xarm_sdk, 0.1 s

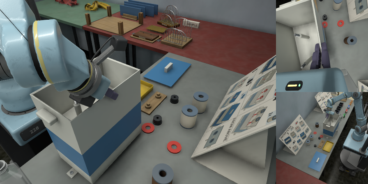R 495 59 241, -3 62 -79, 100 4 -1, 3. Camera 756 -162 516, -50 60 -63, 78 63 -2
arm.set_servo_cartesian([494.5, 58.6, 240.5, -179.6, -38.0, 91.9])
arm.set_gripper_position(41)

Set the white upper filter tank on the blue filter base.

arm.set_gripper_position(170)
